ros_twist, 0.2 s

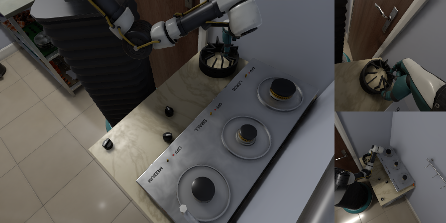R 491 -195 157, 1 7 -100, 10 99 7, 39, tips 15 9 125, 15 84 126, 6 43 75, -10 40 66, -22 39 60. Base. Camera 307 -798 683, -7 53 -84, 100 -2 -9

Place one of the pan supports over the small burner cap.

twist: {linear: {x: 0.001, y: 0.033, z: -0.086}, angular: {x: 0.00, y: 0.00, z: 0.22}}
gripper: {position: 0.040}
thumb: {thumb_x: 0.000, thumb_y: 0.000, thumb_z: 0.000}
index: {index_x: 0.000, index_y: 0.000, index_z: 0.000}
middle: {middle_x: 0.000, middle_y: 0.000, middle_z: 0.000}
ring: {ring_x: 0.000, ring_y: 0.000, ring_z: 0.000}
little: {little_x: 0.000, little_y: 0.000, little_z: 0.000}
cmd_vel: {linear: {x: 0.000, y: 0.000}, angular: {z: 0.00}}
